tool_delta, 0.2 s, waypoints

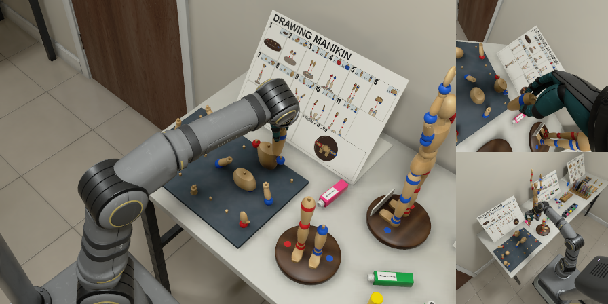R 104 810 759, 0 100 1, 38 -1 93, 22, tips 13 20 104, 21 55 105, 5 56 105. Base. Camera 1885, -1 76 65, 100 1 0

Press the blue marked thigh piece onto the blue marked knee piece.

R451464483501500500485t501509498i499495498m500497499 B500500500
